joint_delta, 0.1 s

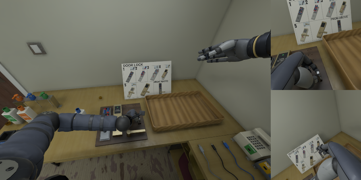R joints 72 43 -34 106 -109 79 -88, 583 -125 1298, 13 84 -52, 95 -26 -19, 96, tips 15 -12 123, 21 106 124, 4 106 125, -13 107 122, -28 104 102. L joints 48 42 -84 113 6 -67 123, 514 100 858, 23 -44 -87, -88 -47 1, 0, tips 15 -38 124, 17 -56 125, 7 -44 71, -9 -40 63, -21 -39 57. Torso joints 753. Camera 131 22 1471, 72 19 -67, 26 -97 0

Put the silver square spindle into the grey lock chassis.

R500500500501500500501500 L518516499528518486497500t501492498i501509497m500500498r500500497l501499498
